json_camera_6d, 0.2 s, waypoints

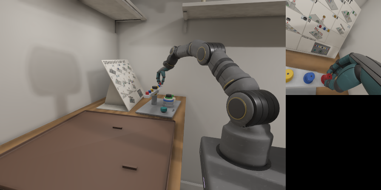R 117 -81 1037, -4 98 19, -58 -18 80, 8, tips 12 27 105, 20 50 105, 6 46 105. Base. Camera 283, 3 -97 -23
{"arm": {"position": [0.117, -0.081, 1.037], "rotation": [-0.815, 0.080, -0.573, -0.578, -0.178, 0.797], "gripper": 0.008, "thumb": [0.012, 0.027, 0.105], "index": [0.020, 0.050, 0.105], "middle": [0.006, 0.046, 0.105]}, "base": [0.000, 0.000, 0.000]}

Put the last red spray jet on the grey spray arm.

{"arm": {"position": [0.118, -0.076, 1.038], "rotation": [-0.815, 0.080, -0.573, -0.578, -0.178, 0.797], "gripper": 0.000, "thumb": [0.013, 0.035, 0.103], "index": [0.019, 0.044, 0.103], "middle": [0.006, 0.044, 0.105]}, "base": [0.000, 0.000, 0.000]}
